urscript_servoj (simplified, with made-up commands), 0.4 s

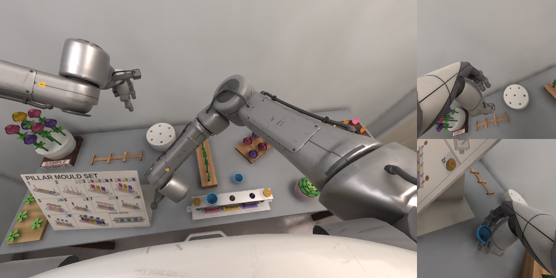R joints 79 -1 -115 91 -154 60 -68, 406 151 35, 0 0 -100, 87 50 0, 39, tips 14 22 134, 26 77 136, 7 77 135, -11 44 63. L joints 104 69 -118 136 44 -64 114, 584 211 382, 0 0 -100, -98 -17 0, 40, tips 14 -23 134, 25 -79 136, 6 -79 135, -11 -43 71. Torso joints 917. Base. Head -6 55. Camera 128 -5 784, 56 -6 -82, -11 -99 0
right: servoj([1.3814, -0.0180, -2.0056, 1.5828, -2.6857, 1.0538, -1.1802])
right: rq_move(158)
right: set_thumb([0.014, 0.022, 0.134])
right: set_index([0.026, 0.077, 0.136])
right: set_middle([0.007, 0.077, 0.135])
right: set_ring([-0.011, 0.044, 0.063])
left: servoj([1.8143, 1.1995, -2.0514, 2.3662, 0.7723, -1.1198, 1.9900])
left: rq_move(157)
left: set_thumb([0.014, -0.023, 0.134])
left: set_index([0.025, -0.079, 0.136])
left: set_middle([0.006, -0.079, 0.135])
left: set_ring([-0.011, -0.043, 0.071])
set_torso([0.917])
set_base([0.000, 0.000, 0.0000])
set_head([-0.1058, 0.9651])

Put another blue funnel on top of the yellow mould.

right: servoj([1.4211, 0.0067, -1.9755, 1.6523, -2.6504, 1.1058, -1.1616])
right: rq_move(196)
right: set_thumb([0.015, 0.035, 0.132])
right: set_index([0.025, 0.070, 0.135])
right: set_middle([0.007, 0.072, 0.134])
right: set_ring([-0.011, 0.045, 0.061])
set_base([0.000, 0.000, -0.0001])
